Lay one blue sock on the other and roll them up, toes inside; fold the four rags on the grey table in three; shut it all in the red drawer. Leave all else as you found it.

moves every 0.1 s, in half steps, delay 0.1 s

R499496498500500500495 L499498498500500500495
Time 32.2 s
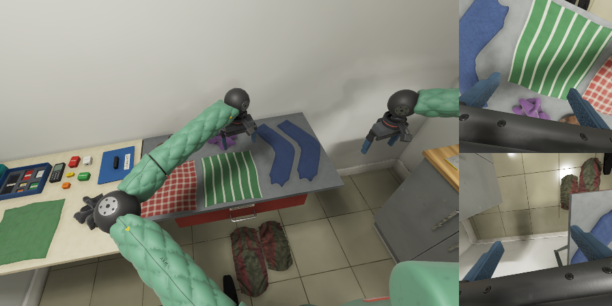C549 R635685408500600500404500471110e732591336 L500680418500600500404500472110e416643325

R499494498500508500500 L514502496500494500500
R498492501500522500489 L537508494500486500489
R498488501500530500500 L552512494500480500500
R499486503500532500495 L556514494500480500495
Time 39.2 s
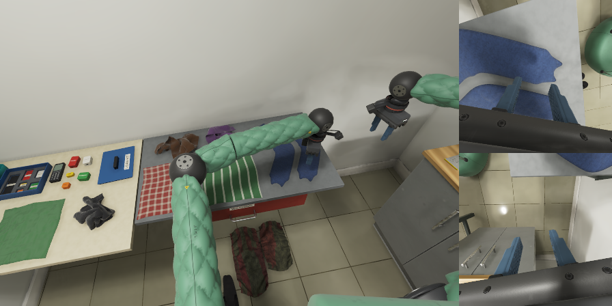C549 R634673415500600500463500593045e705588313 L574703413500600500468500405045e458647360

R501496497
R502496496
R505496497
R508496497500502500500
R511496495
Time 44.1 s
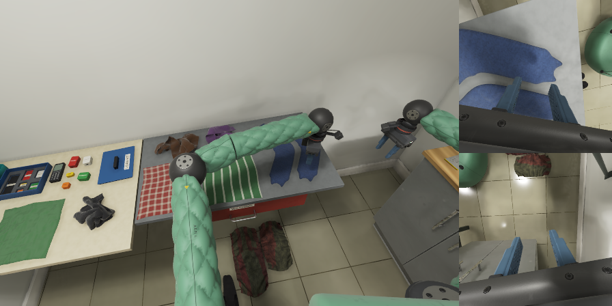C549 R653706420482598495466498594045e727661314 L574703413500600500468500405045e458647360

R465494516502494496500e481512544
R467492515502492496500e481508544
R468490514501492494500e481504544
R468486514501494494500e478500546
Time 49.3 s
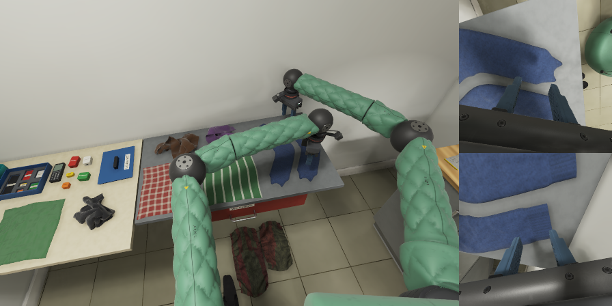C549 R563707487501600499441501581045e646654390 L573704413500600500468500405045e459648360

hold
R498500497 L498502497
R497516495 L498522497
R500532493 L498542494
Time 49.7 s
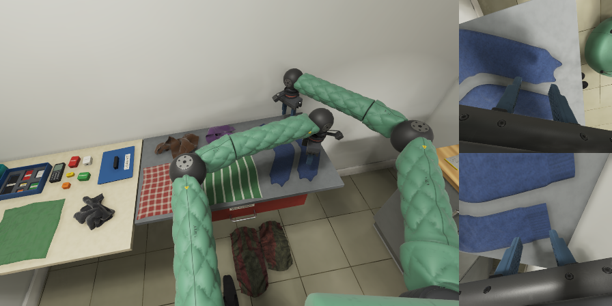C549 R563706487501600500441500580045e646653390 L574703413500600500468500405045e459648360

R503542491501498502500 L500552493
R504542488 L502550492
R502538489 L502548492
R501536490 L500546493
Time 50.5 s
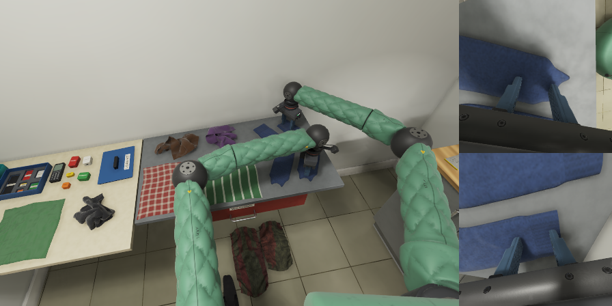C549 R564721484500600500440500580045e649660390 L574721411500600500468500405045e458657361

hold
R499500498 L499498498
R499502498 L499500498
R498502497 L499502498
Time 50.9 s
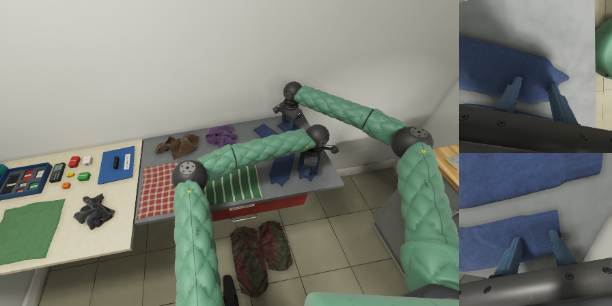C549 R564721484500600500440500580045e649660390 L574721411500600500468500405045e458657361

R499502496 L499502498
R501502497 L499502498
R499502498 L499502498
R498502497 L499504498
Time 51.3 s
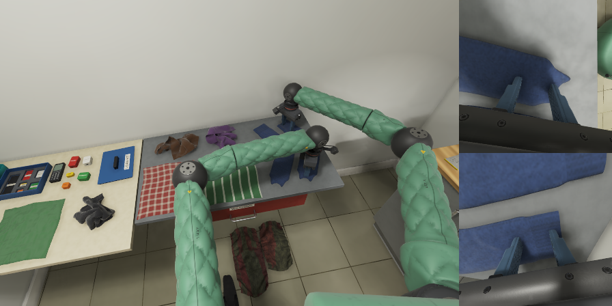C549 R564722484500600500440500580045e649661389 L574722411500600500468500405045e458658361

R499504498 L499504498
R499504498
L499504498
R499504498
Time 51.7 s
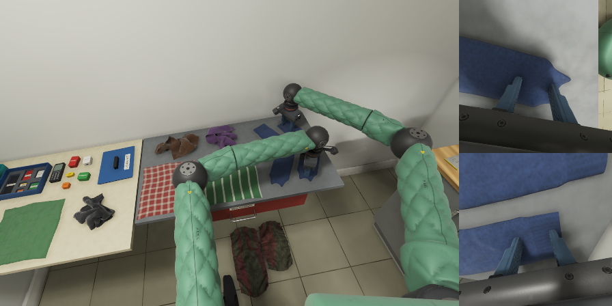C549 R564723484500600500440500580045e649661390 L574723411500600500468500405045e458658361

hold
L499502498
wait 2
R499504498501500502492 L499502498500500500492
hold
R499502498
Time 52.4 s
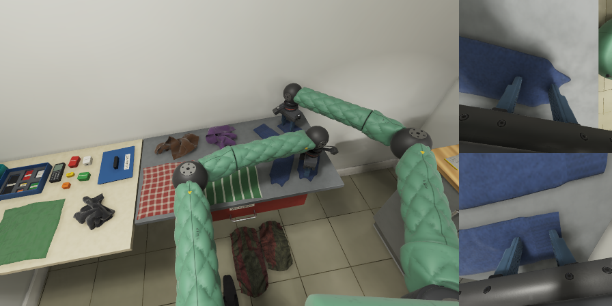C549 R564723484499600500440499580044e649661390 L574723411500600500468500405044e458658361

hold
R499502498502500499494 L498502497500500500494
hold
hold
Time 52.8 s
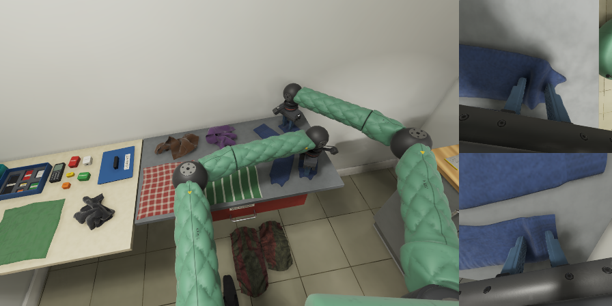C549 R564723484500600501440499580032e649661390 L574723411500600500468500405031e458658361

hold
R501502497500500500493 L498502497500500500493
hold
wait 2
R499502498500500500493 L498502497498500501493
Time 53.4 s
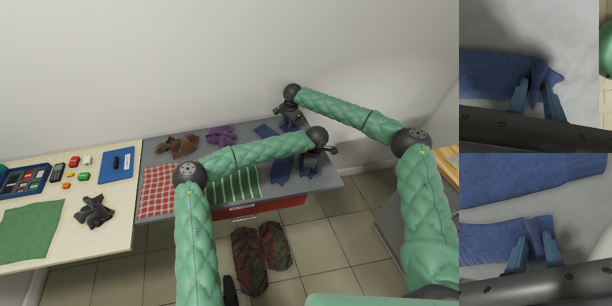C549 R564723484500600501440500580025e649661390 L574723411500600501468501405025e458658361

hold
hold
hold
R498504497500500500493 L501502497500500500493
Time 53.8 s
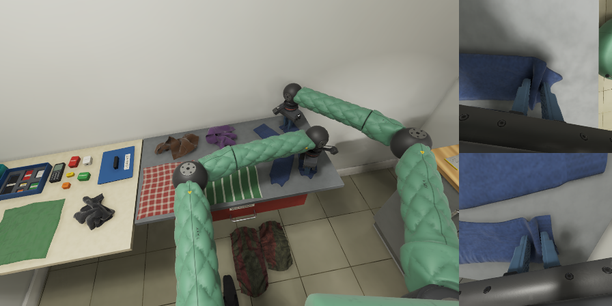C549 R564723484500600500440500580019e649661390 L574723411500600500468500405018e458658361

hold
R501502497
hold
R499502498500500500496 L498502497500500500496
hold
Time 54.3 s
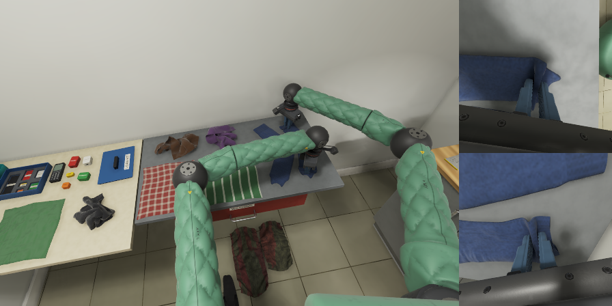C549 R564723484500600500440500580007e649661390 L574723411500600500469500405006e459658361

hold
hold
L499504496500500500495
hold
R501504497503500501495 L498502497
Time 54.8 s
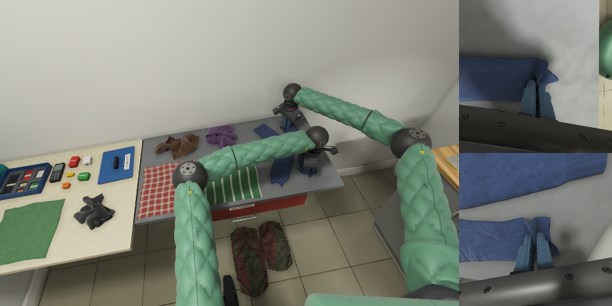C549 R564723484500600500440500580007e649661390 L574723411500600501469501405003e458658361

hold
R499502498500500500500
hold
hold
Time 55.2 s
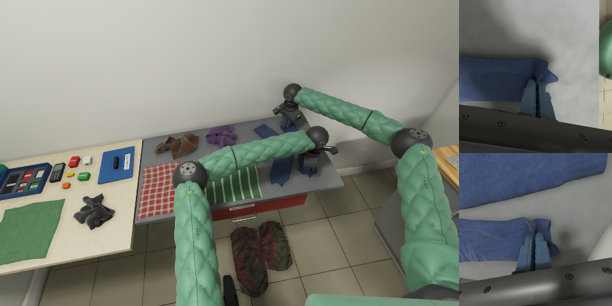C549 R564723484500600501440499580003e649662390 L574723411500600501469501405003e458658361

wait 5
R501492490 L499492503
R502480484 L499482510
R503470483 L499472513
R501466483 L498468511
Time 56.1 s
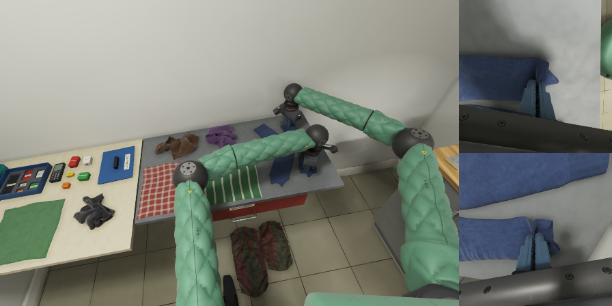C549 R565722483500600501440499580003e651661389 L574722413500600500469500405003e459657361

R494464484 L492466506
R487462487 L486464500
R482462491 L481462501
R483462492 L481462501
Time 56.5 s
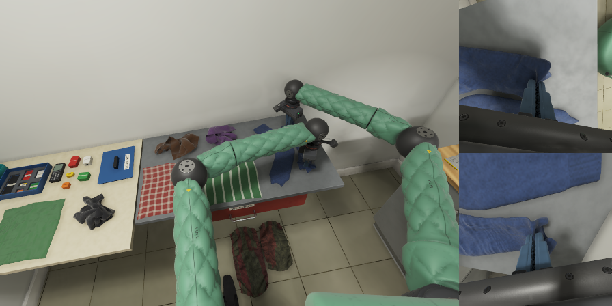C549 R564715480500600501440499580003e652658388 L572715415500600500469500405003e458654360

R484464491 L483464499
R483466489 L482468498
R477476491 L476476497
R468486492e464500514 L469486494
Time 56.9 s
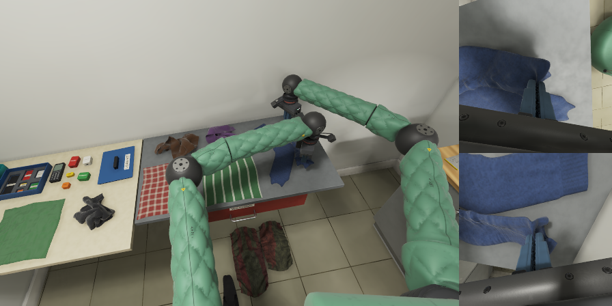C549 R560708479500600501440499580003e650656389 L569708415500600500469500405003e455650359

R467492493e463500513 L467494493
R468492492 L468496492
R470496491 L468496492
R468490492 L469490494498500501500
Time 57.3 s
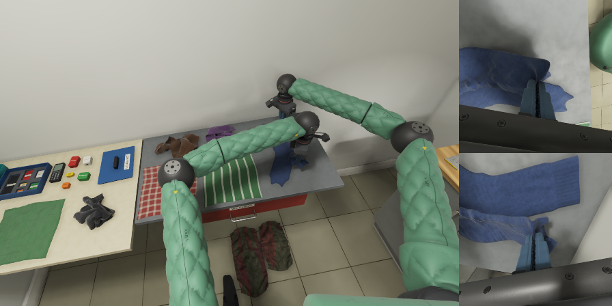C549 R554706478500600501440499580003e646655390 L562707414500600500469500405003e448651358

R468494492 L470496491
R471494493 L470496491
R481496496 L479496494
hold
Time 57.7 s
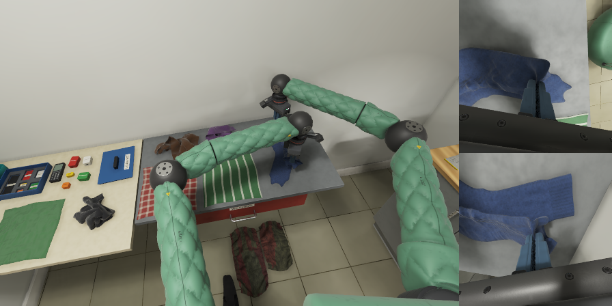C549 R547705477500600501440499580003e642654392 L555705413500600500469500405003e443650356

hold
hold
hold
R489502498 L491504494
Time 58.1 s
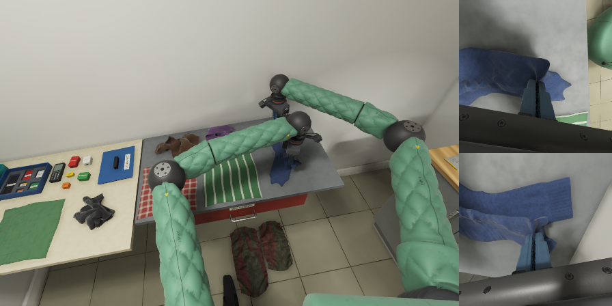C549 R546705477500600501440499580003e641654392 L555705413500600500469499405003e442650356

R482508498 L483510489
R477512498 L478512488
R477512498 L481512489
R479512497 L481512489
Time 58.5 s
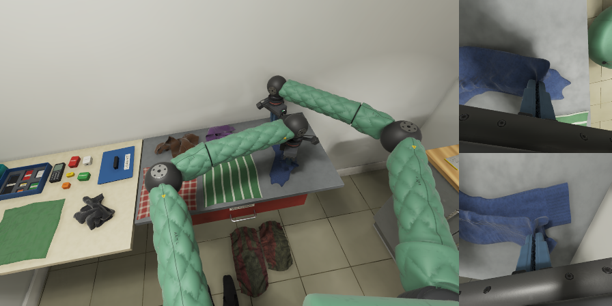C549 R543707477500600501440499580003e639655393 L552708412500600500469500405003e439651355

R480512499 L481512489
R480512499 L481512489
R480510499 L481512489
R483510499 L484512491
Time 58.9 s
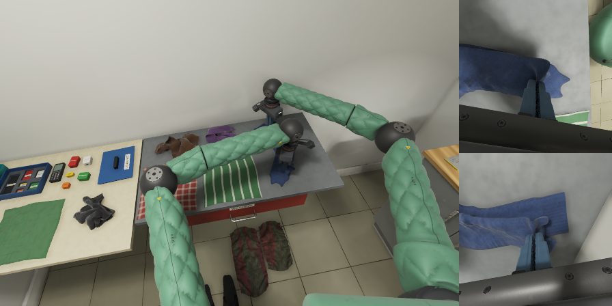C549 R539711477500600501440499580003e635657394 L548711410500600500469500405003e435653353

R487512499 L488512493
R489512498 L489512495
R488512496 L489512495
R488512496 L489512495
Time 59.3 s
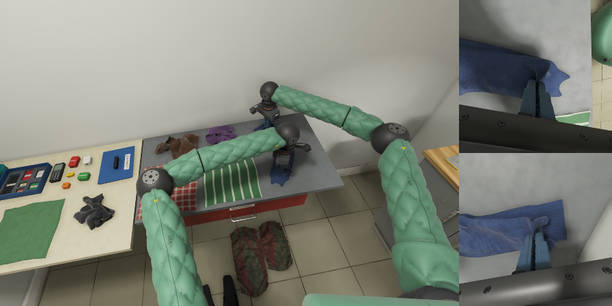C549 R536714477500600501440499580003e633659394 L545714409500600500469500405003e432655352

R491512497 L489512495
R496512493 L494514502
R501514487e491514504 L497516507
R504516485e495514503 L499516510
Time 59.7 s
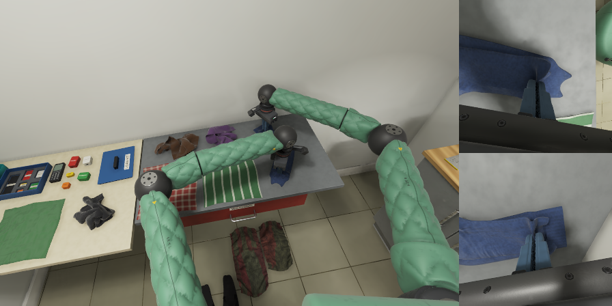C549 R534718477500600501440499580003e632661395 L543718408500600500469500405003e431657352

R503514486e494516502 L499514510502500499500
R501510490e489516505 L499510506
hold
hold
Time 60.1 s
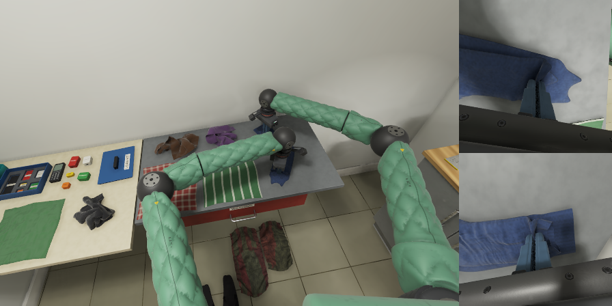C549 R535722474500600501440499580003e634662394 L543722411500600500469500405003e431659352

hold
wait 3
R499498498 L501498497
hold
R499498498500500500510 L499498498500500500510
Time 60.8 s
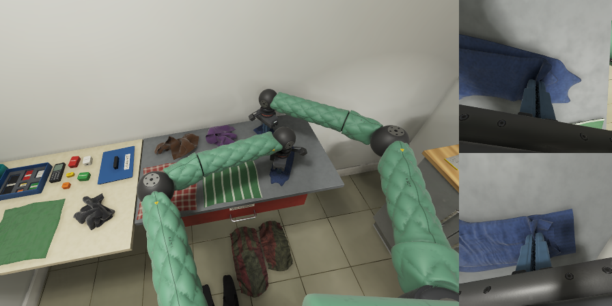C549 R535722474500600501440499580003e634662394 L543722411500600500469500405003e431659352

R499498498500500500506 L498498497500500500506
R497498499500500500507 L498498494500500500505
R497496502 L497498492
R495498503500500500511 L497498492500500500511
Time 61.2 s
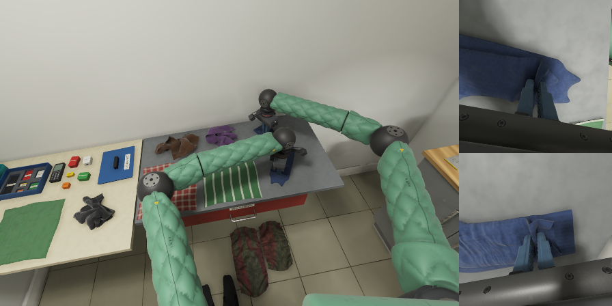C549 R534722475500600501440499580012e633662394 L543722410500600500468500405008e431659352

R495498503 L497498492
R495498503500500500505 L497498492500500500506
R497496502 L496498491
R497498502502500499506 L497498492500500500505
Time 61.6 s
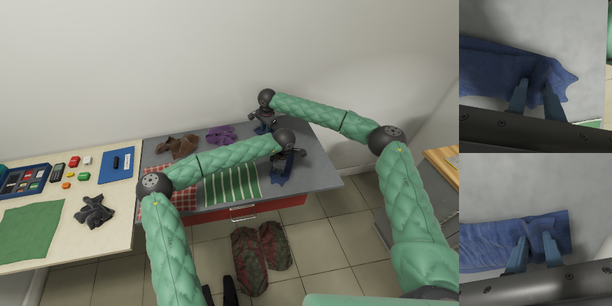C549 R534722476499600500440499580025e632662395 L542722409500600500468500405025e430659352

R495498503 L497498492
R494498502500500500505 L497498492500500500506
R494498502 L497496492
R497498502500500500506 L497498492500500500505
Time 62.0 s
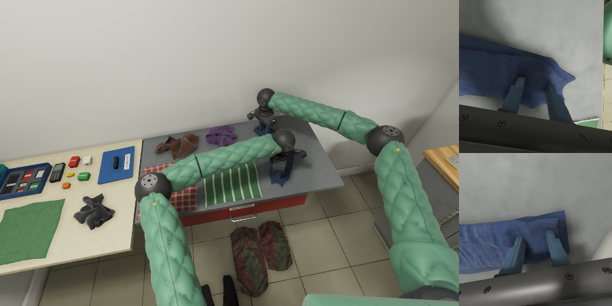C549 R533722477500600500440499580036e630662395 L542722408500600500468500405036e430659351

R497498502 L497498492
R495498503500500500506 L497498492500500500506
R495498503 L497498492
R497498502 L497498492
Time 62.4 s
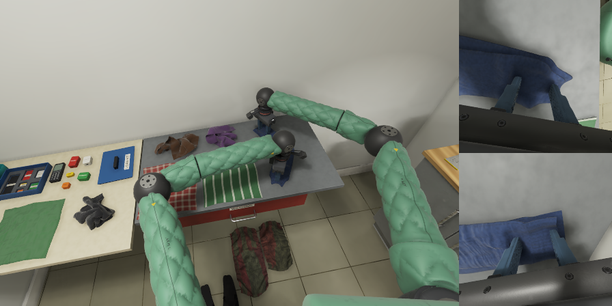C549 R532722478500600500440500580047e629663395 L542722407500600500468500405047e429659351

L497498492
R497498499
L499498498
hold
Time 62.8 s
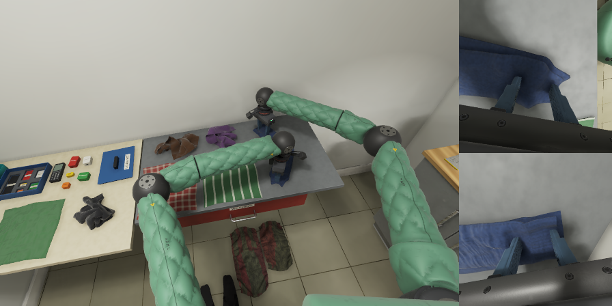C549 R532722478500600500440500580047e628663395 L541722406500600500468500405047e428659351

hold
R499482498 L499482498
R499460498 L499460498
R499444496 L498446497
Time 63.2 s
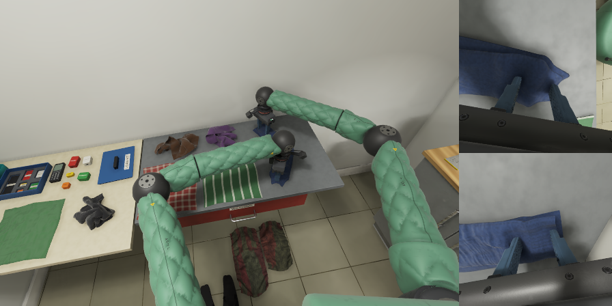C549 R532720479500600500440500580048e628662395 L541720406500600500468500405047e428658351

R499442496 L499446496
R501458497 L501462497
R499482498 L499484498
hold
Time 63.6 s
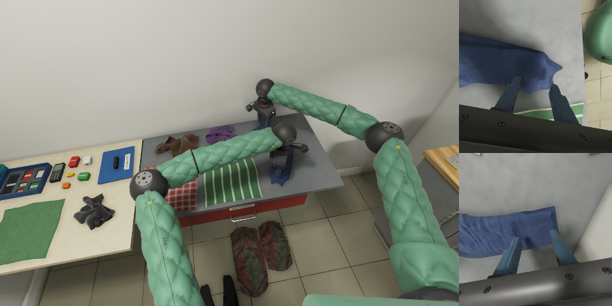C549 R532711478500600500440499580048e628658395 L541711406500600500468500405047e428653350

L499498498
R501496497
R516486487500504507500 L501498497
R535472477499510520503e556510487 L500500500
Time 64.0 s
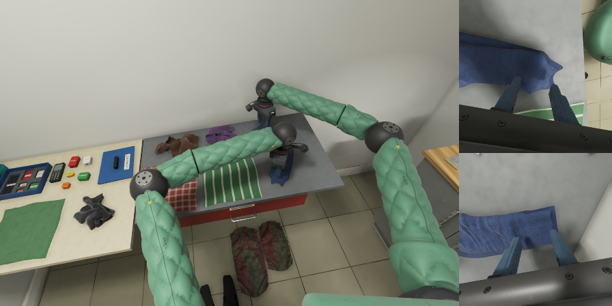C549 R532711478499600500440499580048e628658395 L541711406500600500468500405047e428653350

R548464471496514527500 L502502503e505514504
R549462469496514529504e577522478 L502502503e505508504
R548460471496512529500 L499498503502500499500
R549470469494512528500 L498508501
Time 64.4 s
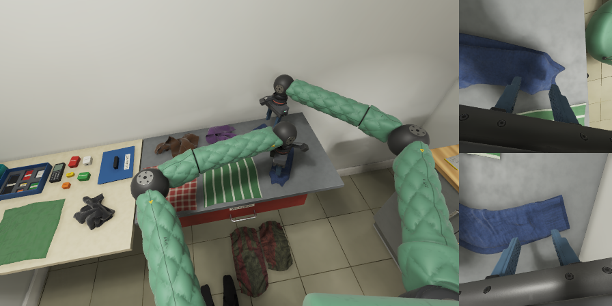C549 R542703473479598499449490586052e646658391 L542712407500600500468500405047e429653351

R547462473494514528500 L498502504
R546462472494514528500 L501502502
R549462472496512529500 L501502502
R549460472496512529504 L501502502
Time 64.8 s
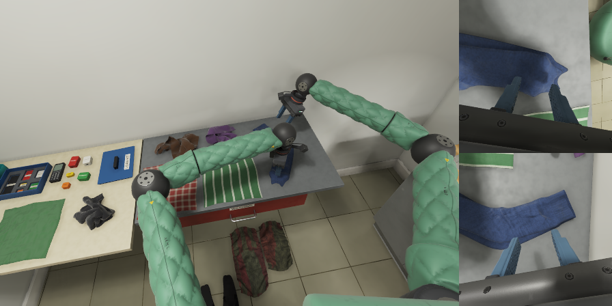C549 R553696467459591499461484591052e665663383 L542713408500600500468500405047e429655351

R549462472494512528500e563516461 L499502503
R549460472494514528500 L499502503
R535470462497514528500 L499502503
R517484453497512528500 L498502501
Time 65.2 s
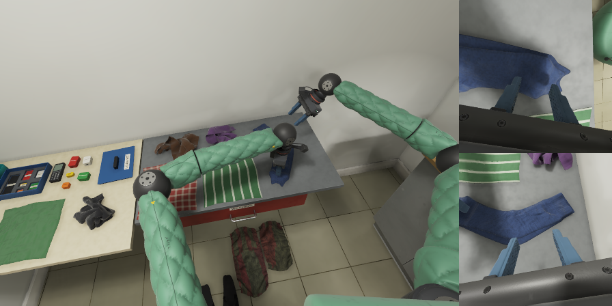C549 R564688461440580502475480595056e681666372 L542714409500600500468500405047e430655351

R505490446494512528500 L499502498
R504490445494512528503 L498504497
R506490443496512529500 L498504497
R506490443496514529500 L499502498
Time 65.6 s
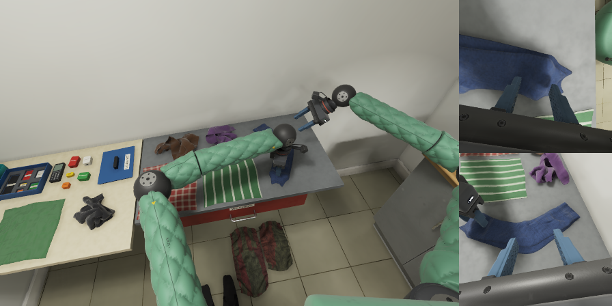C549 R566687450425566506489479597059e695671361 L542716409500600500468500405047e430656351

R507490445494514528500 L499502498
R507488445494512528500 L499502498
R507492445497512528500e540508449 L499502498
R508490447497512528503 L499502498
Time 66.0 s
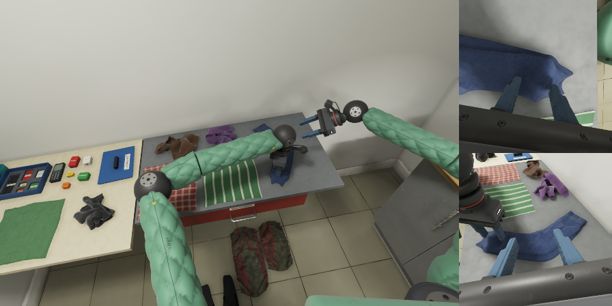C549 R568685438414549512503481598059e706674348 L542717409500600500468500405047e430657351

R508490447496512529500 L498504497
R508490447494512528500 L498504497
R509490446496512527500 L499504498
R509488446497512528500 L499502498
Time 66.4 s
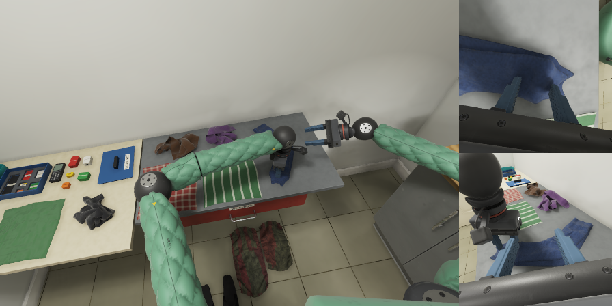C549 R570684426407530520517487598062e716674335 L542718409500600500468500405047e430657351

R508490444496512529500 L499502498
R509490446496512529503 L499502498
R507492460497510521500 L499502498
R501494476498506511500
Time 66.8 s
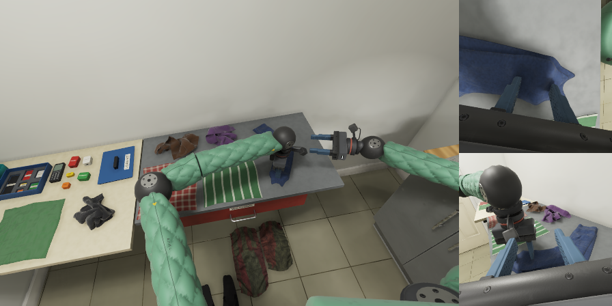C549 R572682415405511528528494596062e723673323 L542719409500600500468500405047e430658351

R500494486498504508500e499516496
R501496487500502507500e499524496 L499498498
R501496487499502506500e499526496
R500494486499502506500e498534494 L501498497
